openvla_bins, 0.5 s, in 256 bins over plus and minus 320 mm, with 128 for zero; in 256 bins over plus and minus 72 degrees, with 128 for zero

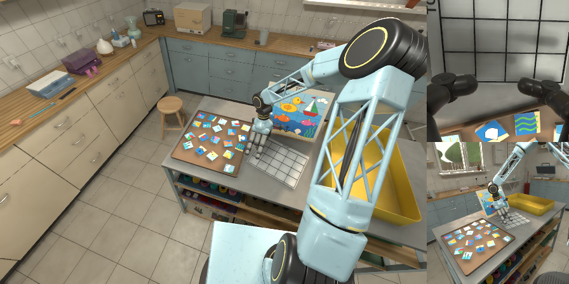R 284 5 992, 17 74 65, -62 60 -51, 48, tips 0 -37 158, 30 122 159, 0 35 161, -30 125 157. Base. Camera 844, 0 -63 -78

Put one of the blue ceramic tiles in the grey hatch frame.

98 125 128 128 134 136 82 128 128 128 128 128 128 128 128 128 128 128 128 128 128 128
